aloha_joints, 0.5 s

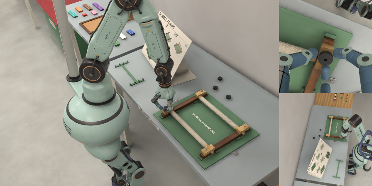R joints 38 22 141 13 14 -130, 239 -192 66, 0 0 -100, 17 98 0, 32, tips 0 -24 147, 21 12 146, -21 12 146. Torso joints 314. Base. Camera -298 -1018 1047, 33 67 -66, 86 -51 -10
[0.659, 0.380, 2.459, 0.223, 0.239, -2.270, 0.23, 0.000, -0.024, 0.147, 0.021, 0.012, 0.146, -0.021, 0.012, 0.146, 0.314, 0.000, 0.000, 0.000]

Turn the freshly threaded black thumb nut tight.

[0.657, 0.383, 2.460, 0.220, 0.234, -2.919, 0.18, 0.000, -0.023, 0.147, 0.020, 0.012, 0.147, -0.019, 0.011, 0.147, 0.314, 0.000, 0.000, 0.000]
